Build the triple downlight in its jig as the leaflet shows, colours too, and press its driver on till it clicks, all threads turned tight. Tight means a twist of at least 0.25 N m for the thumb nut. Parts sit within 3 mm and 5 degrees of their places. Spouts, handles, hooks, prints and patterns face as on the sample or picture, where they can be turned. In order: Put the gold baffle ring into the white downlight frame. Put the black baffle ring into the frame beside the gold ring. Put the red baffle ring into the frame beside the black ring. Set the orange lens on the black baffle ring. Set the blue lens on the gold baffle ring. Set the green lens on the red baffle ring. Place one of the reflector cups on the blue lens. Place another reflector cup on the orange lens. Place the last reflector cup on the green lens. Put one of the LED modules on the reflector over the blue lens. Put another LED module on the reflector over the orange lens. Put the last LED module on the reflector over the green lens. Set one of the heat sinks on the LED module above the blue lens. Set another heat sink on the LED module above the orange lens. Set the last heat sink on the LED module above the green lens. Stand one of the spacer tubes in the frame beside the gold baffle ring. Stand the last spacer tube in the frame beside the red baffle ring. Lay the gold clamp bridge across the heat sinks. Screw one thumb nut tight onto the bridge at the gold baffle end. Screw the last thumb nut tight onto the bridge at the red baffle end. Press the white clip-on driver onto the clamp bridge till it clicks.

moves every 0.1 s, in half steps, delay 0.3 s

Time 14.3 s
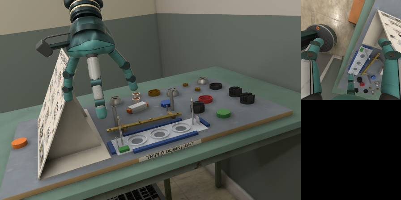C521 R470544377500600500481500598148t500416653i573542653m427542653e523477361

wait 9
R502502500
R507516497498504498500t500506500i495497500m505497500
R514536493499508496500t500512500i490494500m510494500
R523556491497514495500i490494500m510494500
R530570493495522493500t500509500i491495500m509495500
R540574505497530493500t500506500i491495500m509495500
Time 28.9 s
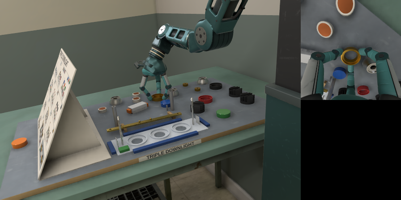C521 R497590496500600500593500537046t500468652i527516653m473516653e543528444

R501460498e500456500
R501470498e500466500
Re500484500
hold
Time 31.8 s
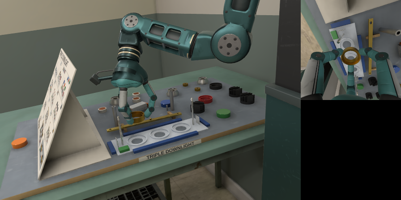C521 R481578416501600500535500594046t500468652i527516652m473516652e548529409

R500510500i484493494m516493494
Ri484493494m516493494
Ri484493494m516493494
Ri484493494m516493494
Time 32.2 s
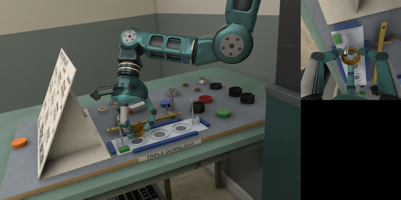C521 R480584415501600500532500595046t500468652i527516652m473516652e548529409

Ri484493494m516493494
Ri484493494m516493494
Ri484493494m516493494
Ri484493494m516493494
Ri484493494m516493494
R500502500i484493494m516493494
R500506500502500501500i484493494m516493494
R500510500i484494494m516493494
R502514501i484494494m516493494
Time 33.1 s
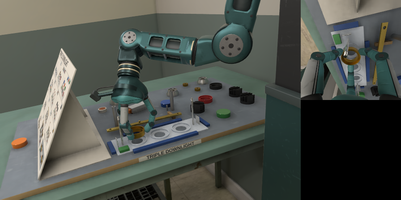C521 R480584415501600500532500595046t500468652i527516652m473516652e548529409

R502514501i484494494m516493494
R500512500i484494494m516493494
R500510500i484494494m516493494
R500508500i484494494m516493494
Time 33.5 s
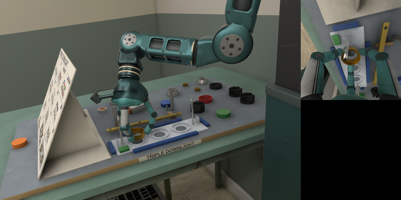C521 R480587415501600501532499595046t500468652i527516652m473516652e548529409

R500508500i484494494m516493494
Ri484494494m516493494
Ri484494494m516493494
Ri484494495m516494494
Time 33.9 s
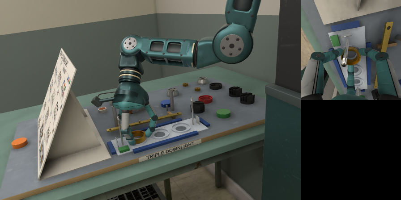C521 R480589415500600501532499595046t500468652i527516652m473516652e548529409

Ri484494495m516494494
Rt500507498i489496497m511496497
Rt500502499i497499499m503499499
R500502500t500499500i501500500m499500500
Rt500498500i501501500m499501500
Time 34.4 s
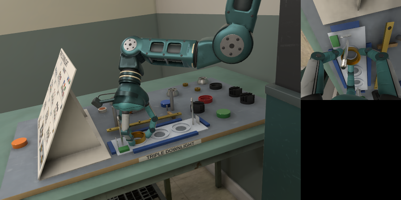C521 R480589415500600501532499595046t500468652i527516652m473516652e548529409

Rt500498500i502501500m499501500
Rt500498500i502501500m498501500
R500496500t500496500i504502500m496502500
R500482500t500496500
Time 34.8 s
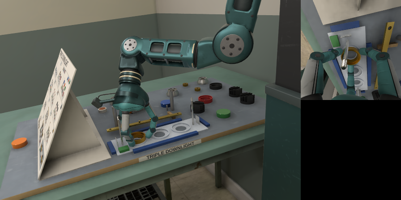C521 R480589415500600501532499595051t500466652i529517653m471517653e548529409

R502468501
R503460503t500499500
R512458515
R527466537
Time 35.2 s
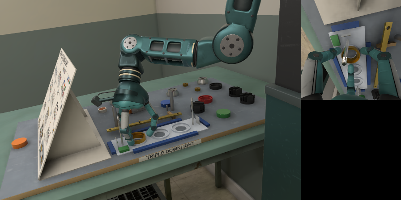C521 R480586415500600501532499595059t500462652i533519653m467519653e548529409

R537474562499502502500
R534476587502508507500
R525470601507512509500
R517468606511516510500
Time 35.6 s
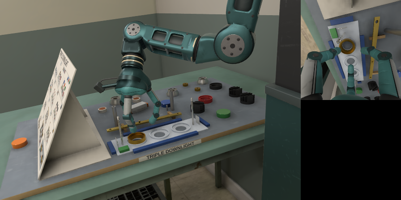C521 R485579422500600500533500594060t500462652i533519653m467519653e550529410

R512468607513520511500
R510468606516524510500
R510468606516526510500
R517470606514528507500
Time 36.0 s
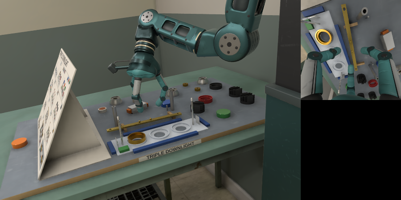C521 R489572444492599506543498590060t500462652i533519653m467519653e551529414

R530478605513530505500
R545490597508528501500
R560502588503526499500
R570510583499524497500
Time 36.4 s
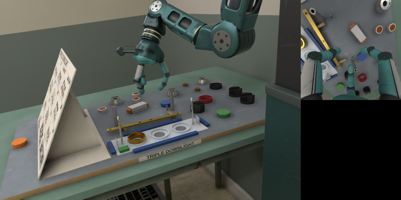C521 R493566466489598518561492579060t500462652i533519653m467519653e550528421

R578516579497524497500
R581518576495522496500
R584520573495522496500
R585520569493520495500
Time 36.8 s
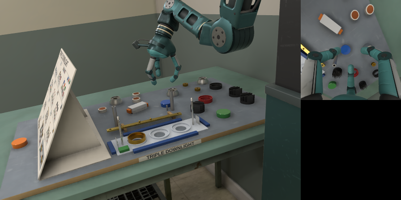C521 R507568484493598519574492567060t500462652i533519653m467519653e552526428

R589522564491520497500
R592522557490520498500
R598522553488520498500
R600520547488518498500
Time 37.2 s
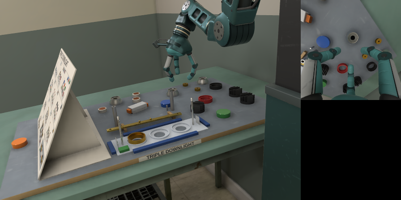C521 R525572499498599514583494556060t500462652i533519653m467519653e556523437

R598518540488518498500
R587516530490516498500
R571510522492514499500
R550506514496510501500
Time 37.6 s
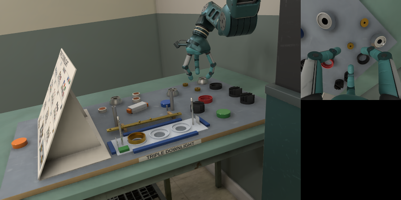C521 R546577508500600505590498544060t500462652i533519653m467519653e563518447

R533504508498506499500
R518502504498502499500
R509500503
hold
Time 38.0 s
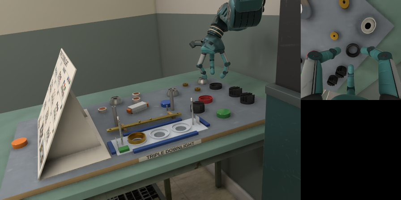C521 R558579512500600501593500537060t500462652i533519653m467519653e569515452

hold
hold
R500518500500502500500
R500538500
R500546500
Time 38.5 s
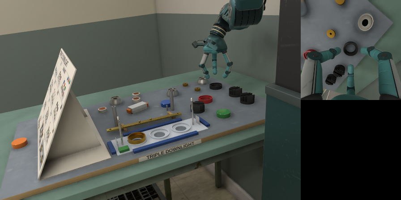C521 R559579512500600500593500537060t500462652i533519653m467519653e569514453

R500544500
R500532500
R500518500
hold
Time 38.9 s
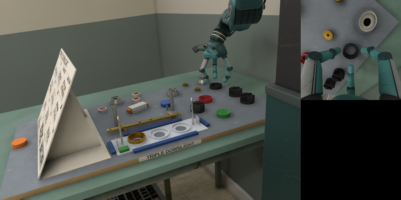C521 R559586512500600500593500536060t500462652i533519653m467519653e569513455

hold
hold
R498502499t500505500i495497500m505497500
hold
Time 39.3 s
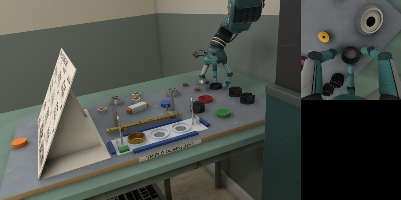C521 R559590512500600500593500536060t500462652i533519653m467519653e569513456

R500502500m505497500
Rt500505500i495497500m505497500
Rt500502500i499500500m505497500
Ri497498499m504498499
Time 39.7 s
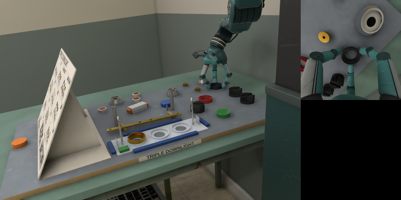C521 R559590512500600500593500536050t500466652i529517653m471517653e569513456

Rt500506498i491495496m509495496
Rt500510496i485491494m513492494
Rt500511496m514492494
hold
R500496500
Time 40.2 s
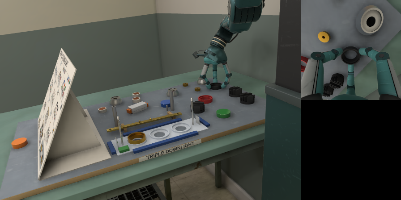C521 R559590512500600500593500536047t500467652i528516652m473516653e569513456

R500480500
R496464499
R483450500503496499500
R463444497506492500500
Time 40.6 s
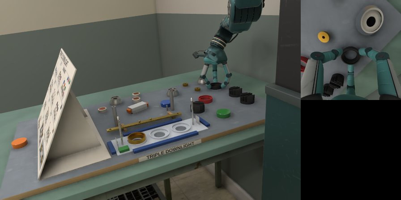C521 R559589512500600500593500536046t500468652i527516652m474515652e569513455

R433448491513484500500
R409456480517478500500
R398464465519474501500
R398468452518474502500
